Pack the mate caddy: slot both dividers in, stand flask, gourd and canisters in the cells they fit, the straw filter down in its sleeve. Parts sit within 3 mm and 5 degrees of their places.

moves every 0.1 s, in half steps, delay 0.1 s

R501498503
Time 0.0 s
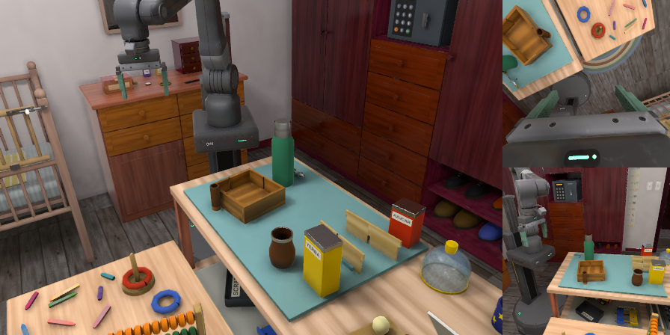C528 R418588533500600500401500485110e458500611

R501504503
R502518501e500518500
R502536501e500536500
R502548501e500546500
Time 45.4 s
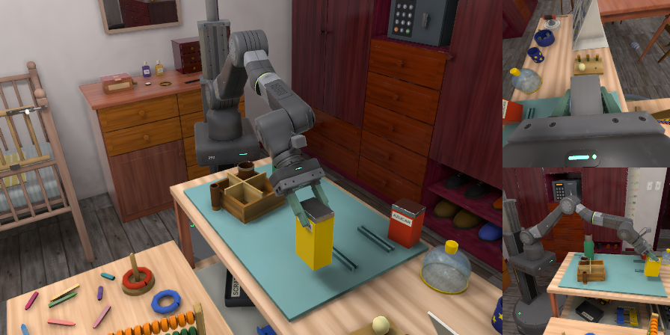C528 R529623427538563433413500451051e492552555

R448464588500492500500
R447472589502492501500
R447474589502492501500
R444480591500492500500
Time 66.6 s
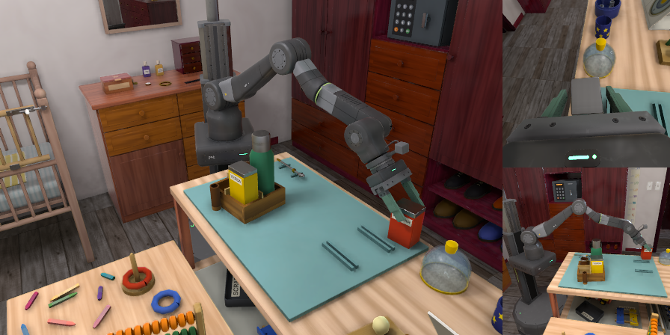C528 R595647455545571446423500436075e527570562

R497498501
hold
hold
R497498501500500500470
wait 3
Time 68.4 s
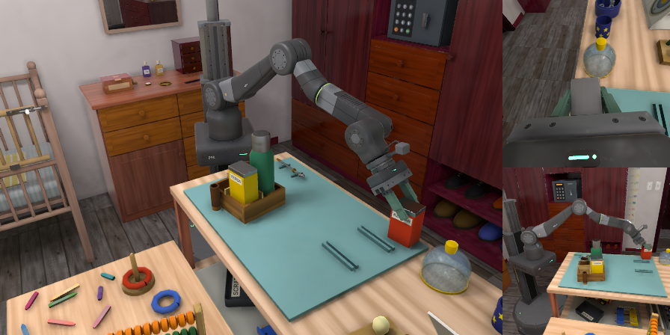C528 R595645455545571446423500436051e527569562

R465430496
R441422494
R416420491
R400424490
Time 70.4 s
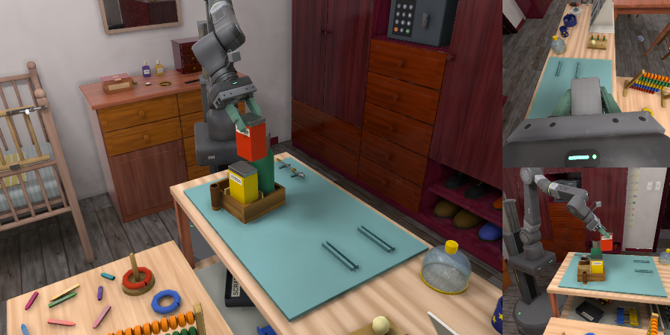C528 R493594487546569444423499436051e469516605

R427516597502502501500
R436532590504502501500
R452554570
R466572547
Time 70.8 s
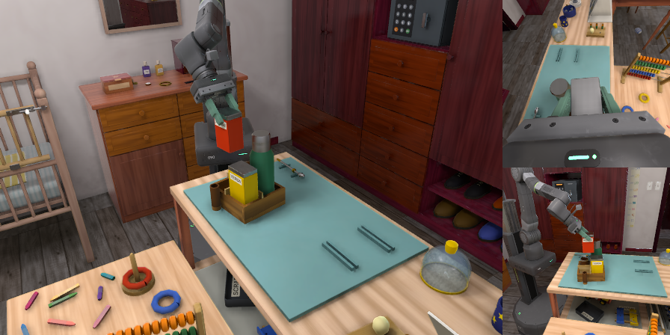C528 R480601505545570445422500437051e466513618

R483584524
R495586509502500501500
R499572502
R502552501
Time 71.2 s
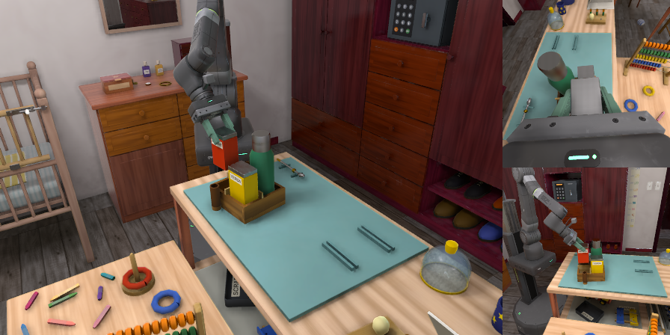C528 R478618508545571445422500437051e465515610

R501528503
R501512504
R499502502
R499498502
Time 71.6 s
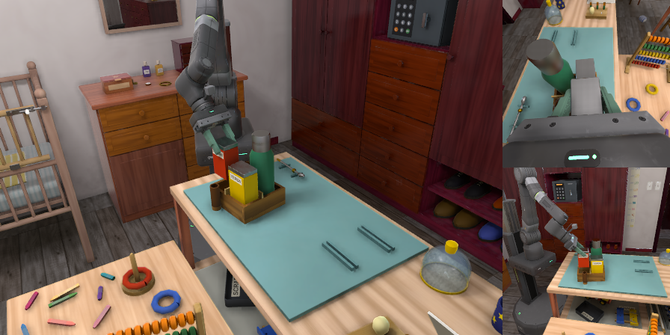C528 R478623508545571445422500437051e464516606

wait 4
R501498503
hold
hold
hold
R502500501
R502504501
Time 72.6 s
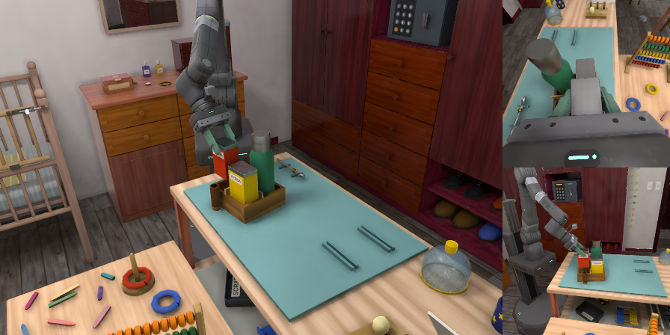C528 R478623508545571445422500437051e464516606

R499512502
R499520504498502499500
R499526502
R499528502
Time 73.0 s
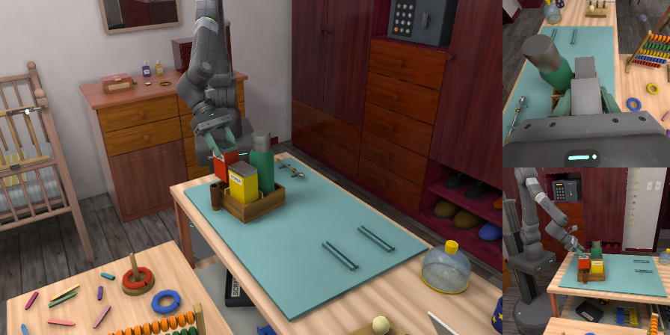C528 R478626508544570444422500438051e464517603

R499534502
R499542502
R499548502
R499550502
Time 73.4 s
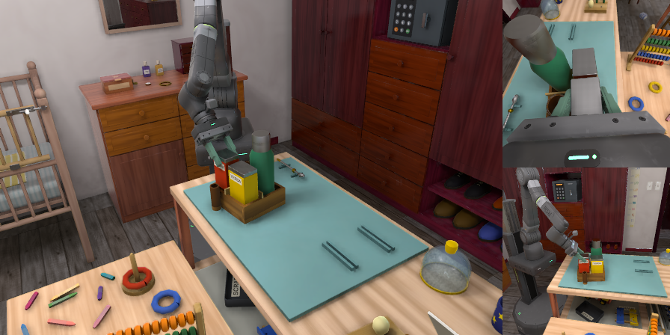C528 R478635508544570444422500438051e463519596

R501542504
R501530504
R499516504
R499506502
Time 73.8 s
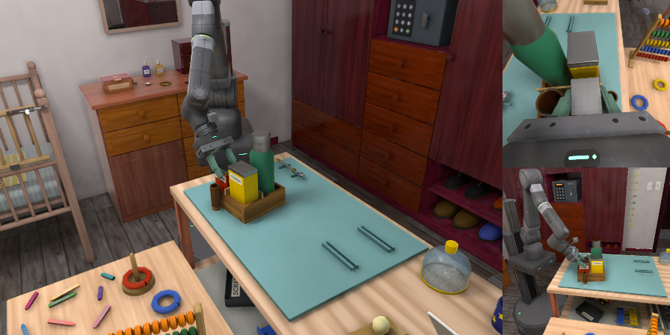C528 R478644508544570444422500438051e462522589

hold
hold
R501502503500500500510
R501502503500500500508
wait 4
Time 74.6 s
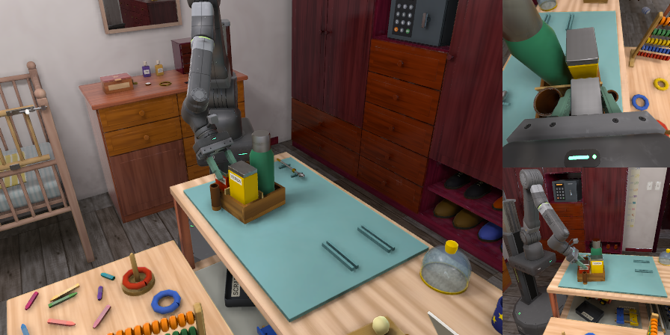C528 R478644508544570445422500438051e462522589

hold
hold
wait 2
R499494502
R496488505
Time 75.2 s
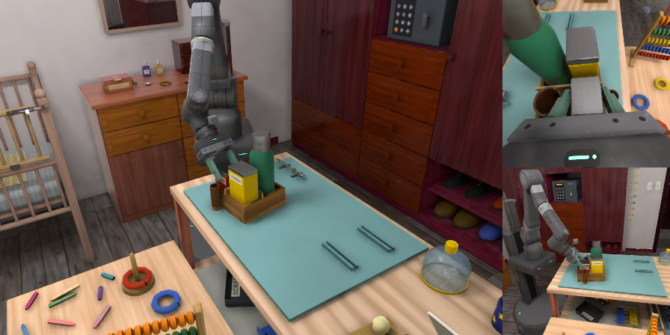C528 R478644508544570445422500438059e462522589

R492476510
R490462516
R487450519
R488446523
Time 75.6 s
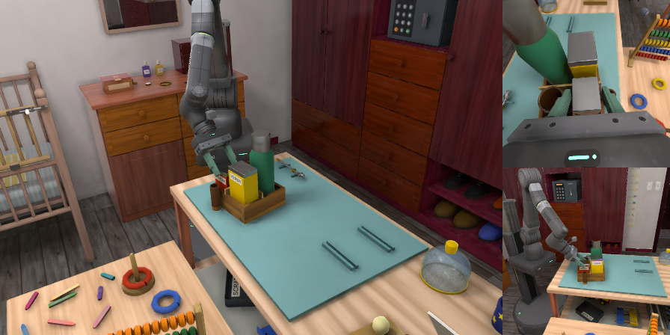C528 R476638510544570445422500438059e462519597

R499454534497504501500
R516464544497508501500
R537480556499512502500
R553496566502516501500
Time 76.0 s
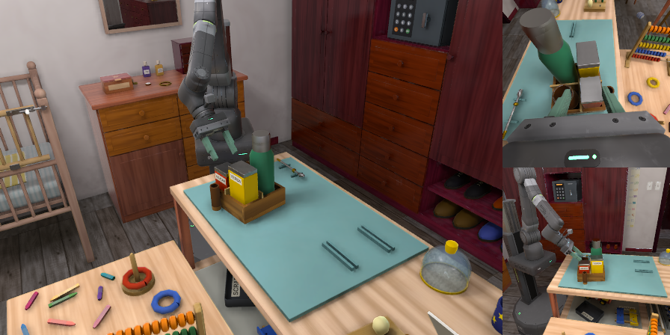C528 R477629518542570442419499441059e465514612

R565510574504518499500
R571518576504516499500
R575524576503512499500
R578528574503508499500
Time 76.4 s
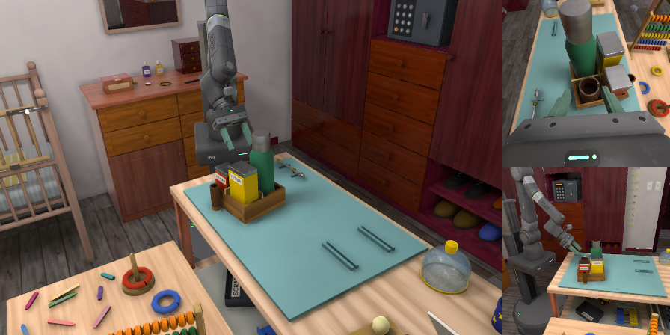C528 R492632533534571439413500451059e469512623

R578534572
R577538570503500499500
R576544567504498499500
R575548565504496499500
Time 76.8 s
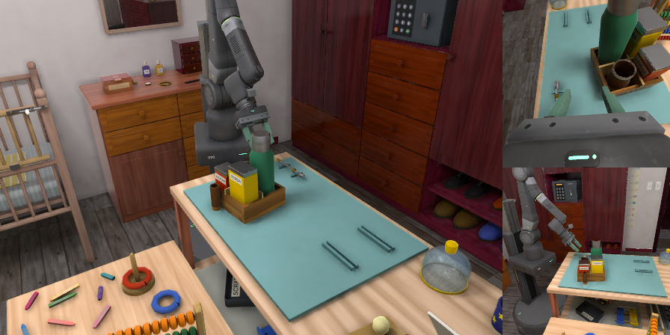C528 R508640548533572439411501454059e475513622

R570552561504494501500
R562556554505494504500
R544552539505496504500
R525544524505498504500
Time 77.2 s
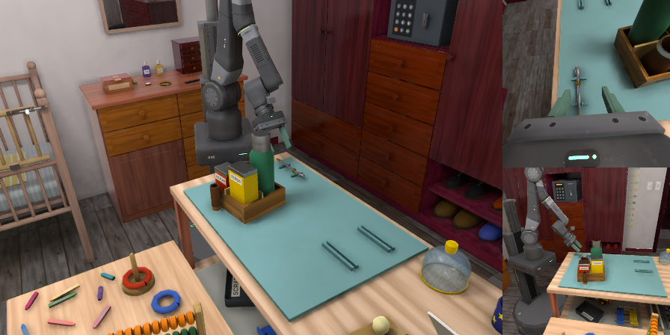C528 R522651560533575442413501451059e493517614

R511530512
R501514503501500503500
R497504501
hold
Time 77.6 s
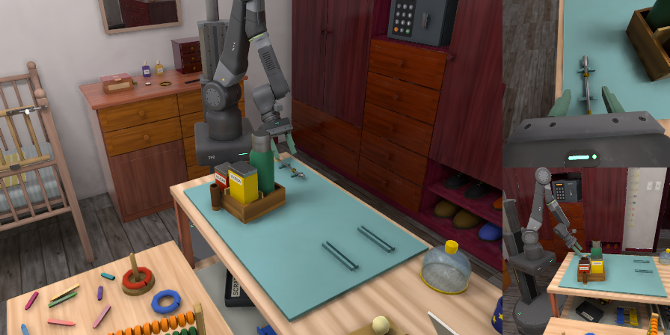C528 R524657562532576444413500451059e499520612

hold
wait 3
R498500499
R496500499
hold
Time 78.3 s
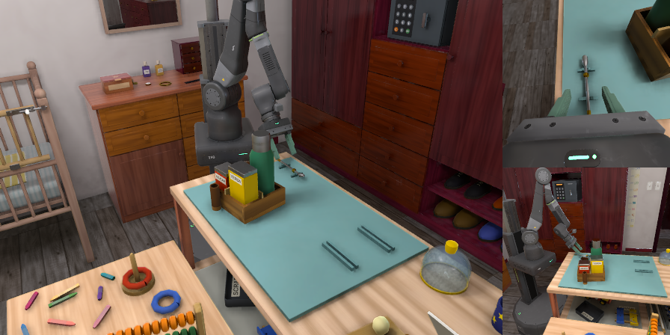C528 R524657562532576444413500451059e499520612

hold
hold
R501502498500500500469
R501506496
R503518491
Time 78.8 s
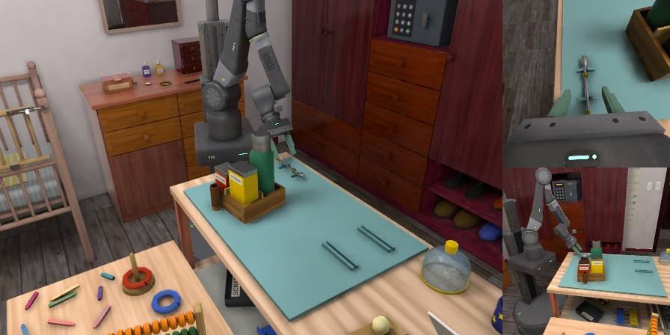C528 R524658562532577444413500451059e500520611

R507530486
R511534481
R510532482
R507522487
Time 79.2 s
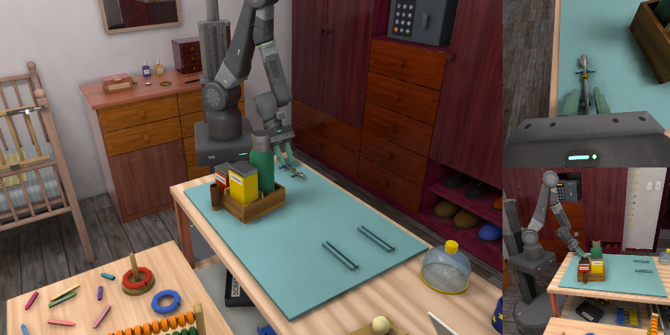C528 R526664558532577444413500451028e510527604

R502510494
hold
hold
hold
R500500500500500500472
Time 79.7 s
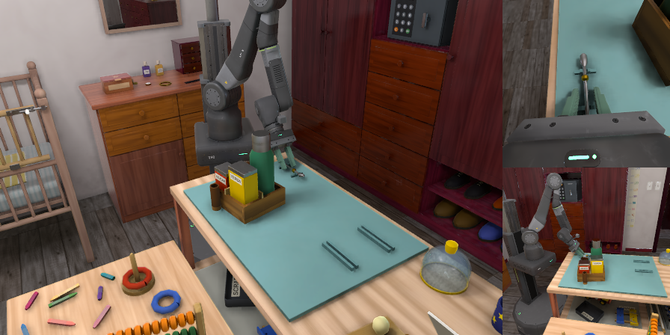C528 R527666557532577444413500451028e513528602

hold
hold
hold
hold
hold
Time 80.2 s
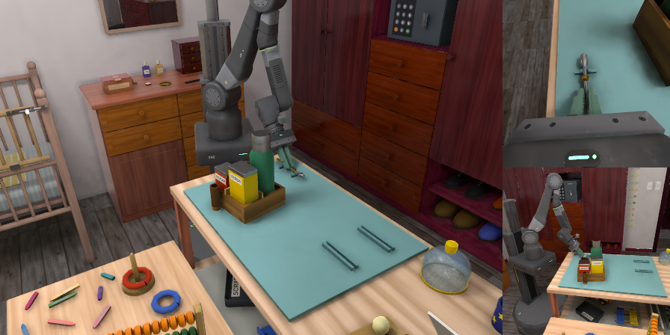C528 R527666557532577444413500451006e513528602

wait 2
R498496499
R498490499
R497478501
R497466501501500498500
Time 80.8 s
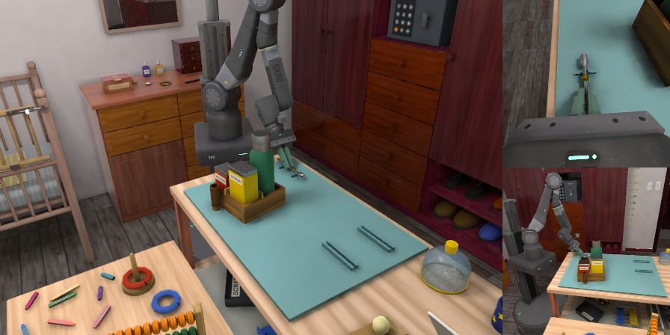C528 R527665557531577444413500451006e509526604

R492452499502500494500
R487440495506504489500
R473430493511512481500
R460426488516520472500
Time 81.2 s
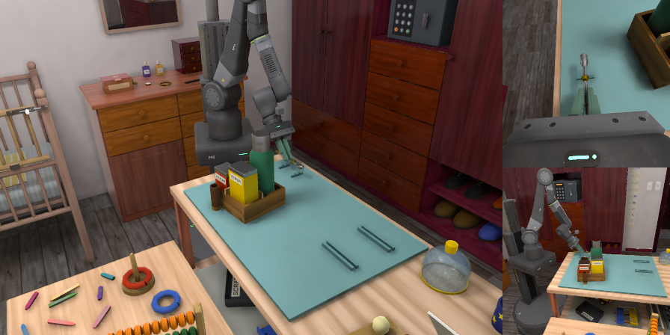C528 R525654557535576445412506453006e491517613

R445426481523530466500
R438428478528536463500
R433432474530542462500
R430438471532544463500
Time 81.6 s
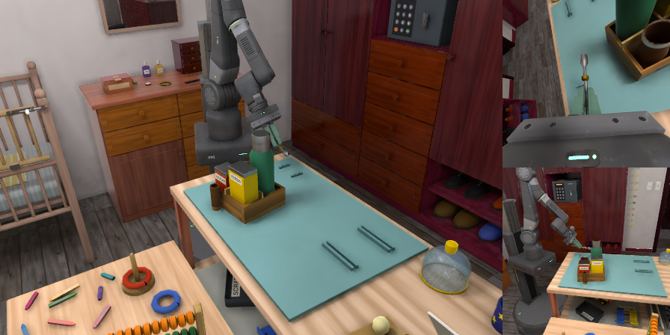C528 R513638553543576450410536477006e470512628

R431444467534546463500
R434446464535546461500
R437450463536544464500
R438452459540542465500
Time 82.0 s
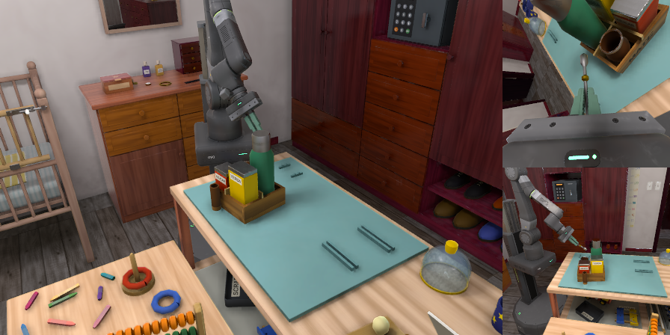C528 R499626546548575454423561519006e466512635

R441458456543542469500
R445462453546540472500
R449464448548540472500
R451468442547542474500
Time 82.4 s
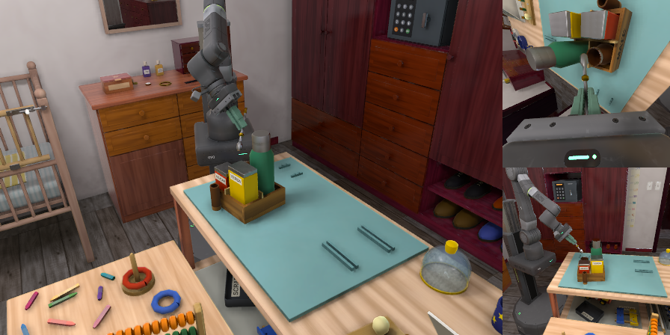C528 R486617536553577464450563560006e466512628

R456472440545542474500
R461474437544542471500
R462480433543542469500
R465486430542544466500
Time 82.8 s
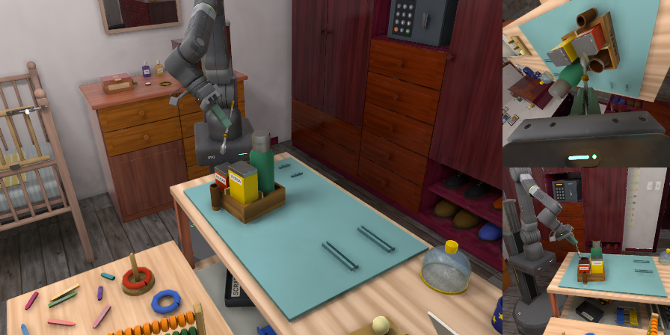C528 R476611523559576473485543589006e462514612

R470496430542544466500
R472508429539542467500
R476526436533536472500
R480540448527530478500
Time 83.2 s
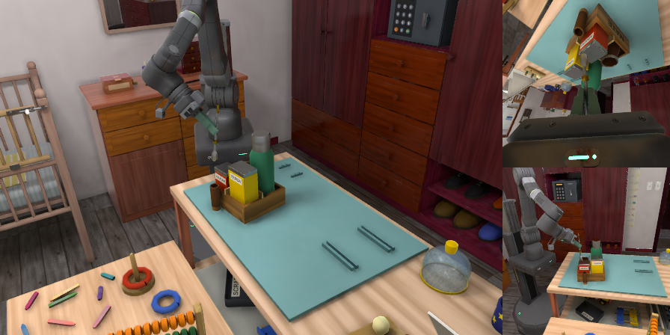C528 R470611508569568475522514597006e456520594

R489546466517522487500
R493546483509512493500
R499532496
R500518500500502500500
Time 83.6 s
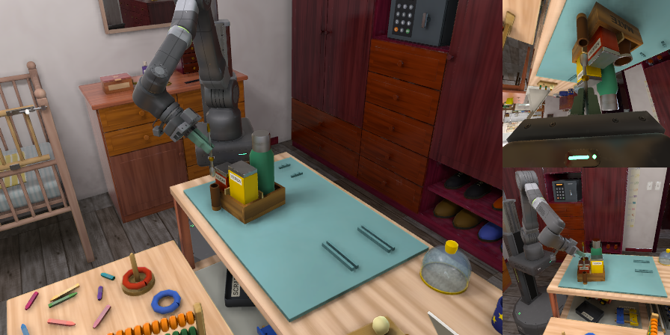C528 R467621501572564473535499594006e452525585

hold
hold
hold
hold
hold
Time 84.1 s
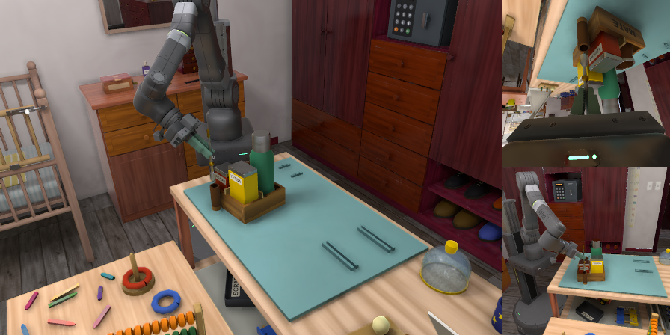C528 R467622501571565473536500593006e453525585

R502498505
R504498506
hold
R501498503
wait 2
R501500503
R501504503
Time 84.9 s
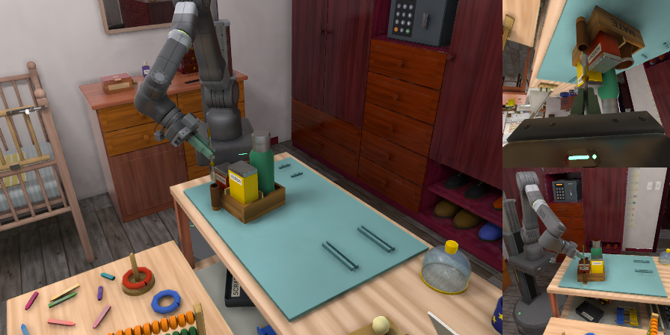C528 R467622501571565473536500593006e453525585

R501512503
R501520503
R501526503
R499528502
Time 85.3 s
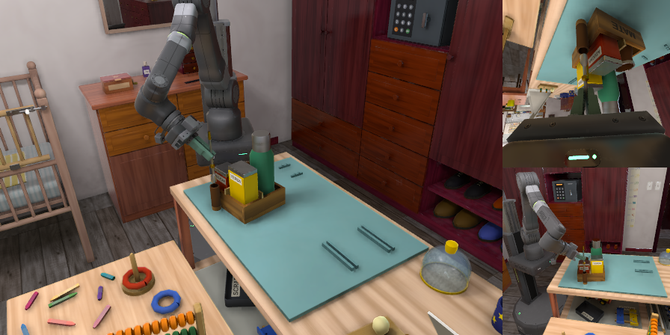C528 R467626501571564473536500593006e452526583

R499536502
R501544503
R501550503
R501552503
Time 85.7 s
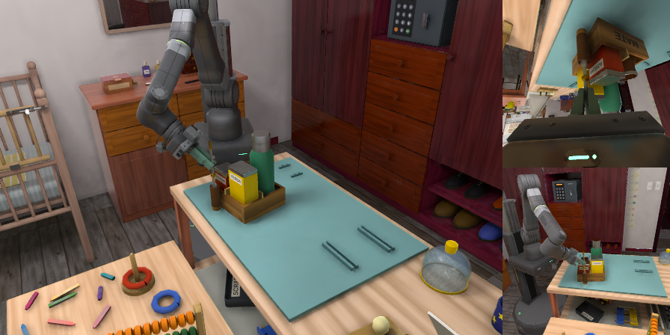C528 R467635501571564473536500593006e450530577

R501544503
R501532503
R501518503
R501508503
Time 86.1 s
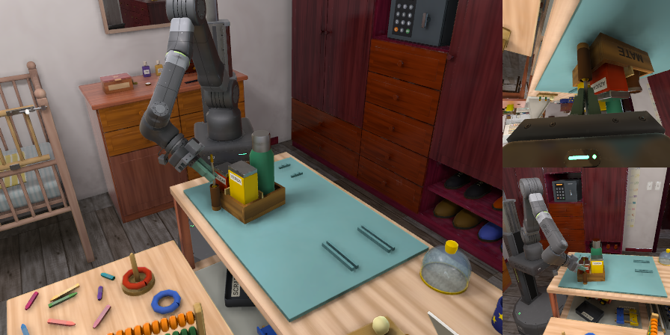C528 R467643501571564473536500593006e449533573

R501502503
hold
hold
R501504503500500500513
hold
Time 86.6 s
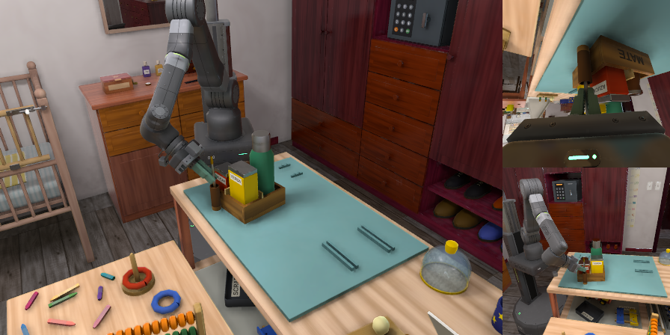C528 R467644501572564472536500593006e449533573

hold
hold
R502498501
hold
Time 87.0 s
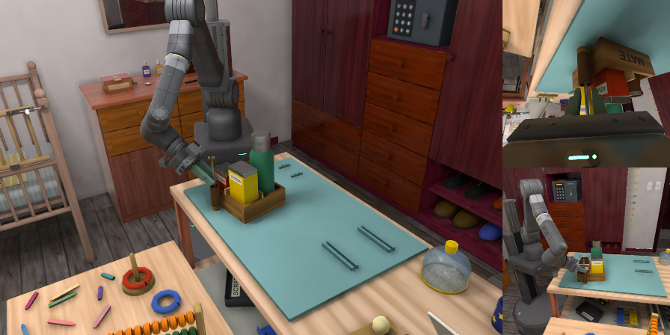C528 R467644501572564473536500593019e449534572

hold
hold
R499496504
R496490505
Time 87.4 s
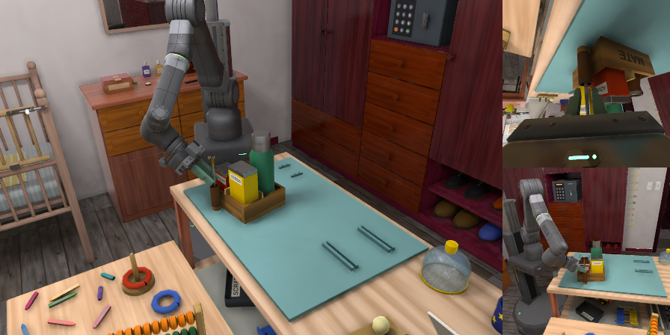C528 R467644501572564473536500593019e449533572

R489476507
R480462510
R467444514
R458428517
